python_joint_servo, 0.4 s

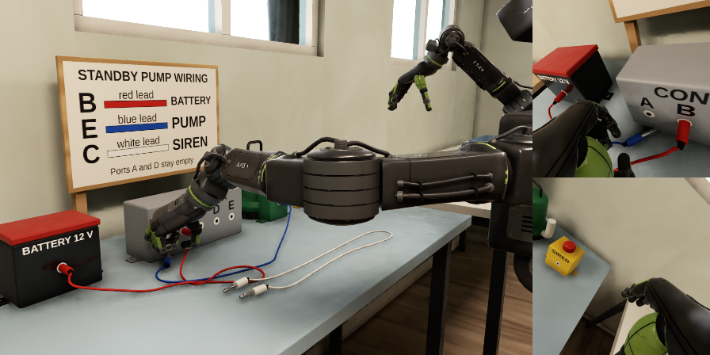R joints 111 65 -66 95 -96 100 -152, 463 -364 304, 0 0 -100, 100 0 0, 96, tips 15 -12 123, 21 106 124, 4 106 125, -13 107 122, -28 104 102. L joints 91 66 -94 86 59 -59 82, 595 442 39, 22 -22 -95, -70 -71 0, 12, tips 17 -28 106, 17 -67 108, 6 -43 74, -10 -40 66, -22 -39 59. Torso joints 300. Base. Camera -87 972 352, 63 -75 -19, -77 -64 0
right.servo_j([1.944, 1.132, -1.151, 1.661, -1.671, 1.752, -2.645])
right.gripper.move(0.096)
right.move_thumb(0.015, -0.012, 0.123)
right.move_index(0.021, 0.106, 0.124)
right.move_middle(0.004, 0.106, 0.125)
right.move_ring(-0.013, 0.107, 0.122)
right.move_little(-0.028, 0.104, 0.102)
left.servo_j([1.586, 1.154, -1.648, 1.507, 1.031, -1.023, 1.427])
left.gripper.move(0.012)
left.move_thumb(0.017, -0.028, 0.106)
left.move_index(0.017, -0.067, 0.108)
left.move_middle(0.006, -0.043, 0.074)
left.move_ring(-0.010, -0.040, 0.066)
left.move_little(-0.022, -0.039, 0.059)
torso.move(0.300)
base.move(0.000, 0.000, 0.000)

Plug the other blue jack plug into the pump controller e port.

left.servo_j([1.524, 1.096, -1.653, 1.423, 1.001, -0.963, 1.468])
left.move_little(-0.021, -0.039, 0.059)
